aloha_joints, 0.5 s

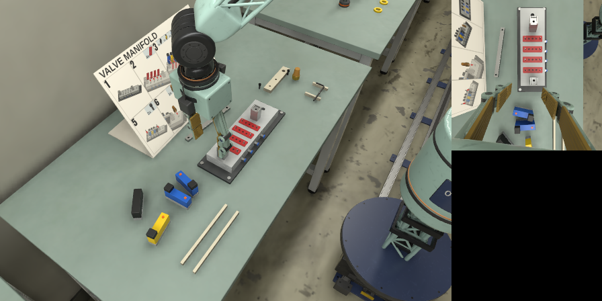R joints 54 41 95 -6 49 -42, 476 -663 1004, -10 1 -99, 14 99 -1, 87. Torso joints 151. Camera 969 -280 1733, -52 -35 -78, -56 83 0
[0.947, 0.710, 1.652, -0.101, 0.848, -0.736, 0.50, 0.151]

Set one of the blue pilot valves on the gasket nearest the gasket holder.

[0.891, 0.788, 1.532, -0.004, 0.819, -0.664, 0.50, 0.151]
